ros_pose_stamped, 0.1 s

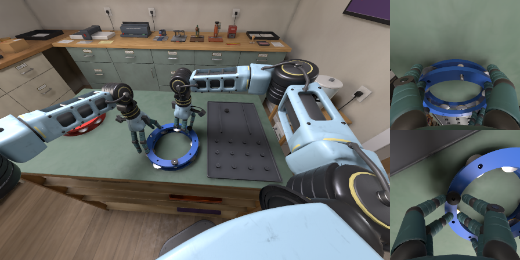R 501 -175 57, 0 0 -100, -61 79 0, 26, tips 18 -22 131, 19 20 130, -19 11 127, -19 -11 127. L 517 -13 47, -13 -17 -98, 79 -61 0, 112, tips 19 66 131, 19 -66 131, -19 -66 131, -19 66 131. Base. Head -26 49. Camera 120 -35 497, 59 -29 -76, -44 -90 0
right_pose: {position: {x: 0.5007, y: -0.1749, z: 0.0573}, orientation: {x: -0.324, y: 0.946, z: 0.001, w: 0.001}}
right_gripper: {position: 0.0262}
right_thumb: {thumb_x: 0.0178, thumb_y: -0.0222, thumb_z: 0.1307}
right_index: {index_x: 0.0186, index_y: 0.0201, index_z: 0.1304}
right_middle: {middle_x: -0.0186, middle_y: 0.0111, middle_z: 0.1270}
right_ring: {ring_x: -0.0186, ring_y: -0.0107, ring_z: 0.1272}
left_pose: {position: {x: 0.5168, y: -0.0131, z: 0.0473}, orientation: {x: 0.893, y: 0.438, z: -0.095, w: 0.048}}
left_gripper: {position: 0.1117}
left_thumb: {thumb_x: 0.0186, thumb_y: 0.0661, thumb_z: 0.1310}
left_index: {index_x: 0.0186, index_y: -0.0661, index_z: 0.1310}
left_middle: {middle_x: -0.0186, middle_y: -0.0660, middle_z: 0.1311}
left_ring: {ring_x: -0.0186, ring_y: 0.0664, ring_z: 0.1311}
base: {forward: 0.0000, left: 0.0000, turn_left: 0.000}
head: {pan: -0.460, tilt: 0.856}

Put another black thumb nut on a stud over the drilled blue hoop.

right_pose: {position: {x: 0.4918, y: -0.1683, z: 0.0566}, orientation: {x: -0.631, y: 0.776, z: 0.002, w: 0.001}}
right_gripper: {position: 0.0258}
right_thumb: {thumb_x: 0.0178, thumb_y: -0.0211, thumb_z: 0.1306}
right_index: {index_x: 0.0186, index_y: 0.0210, index_z: 0.1304}
right_middle: {middle_x: -0.0186, middle_y: 0.0176, middle_z: 0.1298}
right_ring: {ring_x: -0.0186, ring_y: -0.0180, ring_z: 0.1299}
left_pose: {position: {x: 0.5177, y: -0.0127, z: 0.0365}, orientation: {x: 0.892, y: 0.441, z: -0.089, w: 0.044}}
left_middle: {middle_x: -0.0186, middle_y: -0.0507, middle_z: 0.1352}
left_ring: {ring_x: -0.0186, ring_y: 0.0554, ring_z: 0.1341}
